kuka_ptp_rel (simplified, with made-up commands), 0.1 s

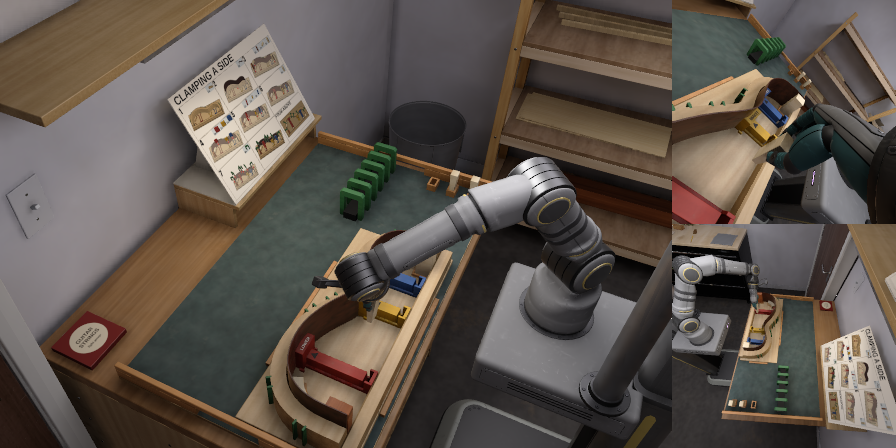R joints -52 28 -8 89 -22 91 139, 385 209 184, 0 -1 -100, 0 -100 1, 9, tips 14 24 104, 13 54 105, 5 38 53. Torso joints 591. Base. Camera 125 910 1105, 31 -65 -69, -90 -44 1

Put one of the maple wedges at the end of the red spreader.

PTP_REL {A1 -1.24, A2 2.88, A3 0.67, A4 -2.96, A5 0.85, A6 0.78, A7 1.67}
GRIP(0.0)
